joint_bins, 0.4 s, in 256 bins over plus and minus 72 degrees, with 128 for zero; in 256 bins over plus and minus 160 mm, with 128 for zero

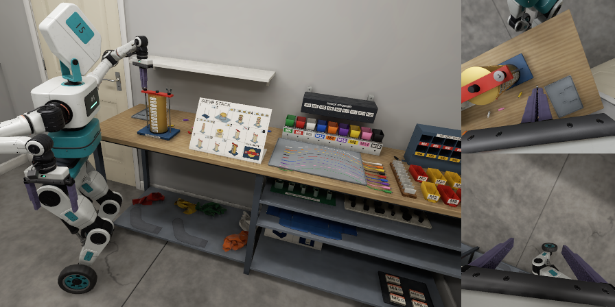R joints 93 137 -87 131 -88 95 -89, 131 -521 37, 0 0 -100, -99 13 0, 128. L joints 152 68 -116 105 -60 115 87, 341 372 266, 0 0 -100, -75 66 0, 3. Torso joints 313. Base. Camera 623 -1436 750, 14 88 -46, 99 -12 7

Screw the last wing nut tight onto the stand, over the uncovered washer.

128 128 128 128 128 128 128 255 135 110 123 115 141 126 182 0 127 128 128 128
